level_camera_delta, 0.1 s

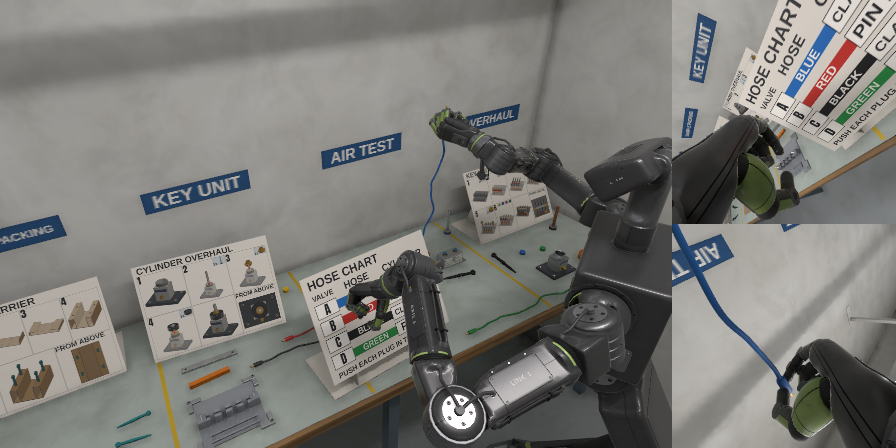R 294 402 1237, -1 -46 89, -100 1 -1, 1, tips 18 37 106, 19 60 107, 6 46 63, -10 44 55, -22 42 51. L 29 753 766, -32 91 -28, 54 -7 -84, 12, tips 17 -28 106, 17 -66 107, 6 -44 74, -10 -40 66, -21 -39 60. Base. Camera 1055, -2 52 85, 100 5 0

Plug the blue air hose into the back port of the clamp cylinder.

R500500500500500500499t501509495i502491496m500500500r500500500l500500500 L500500500500500500501t500500500i500500500m500500500r500500500l500500500 B481508427
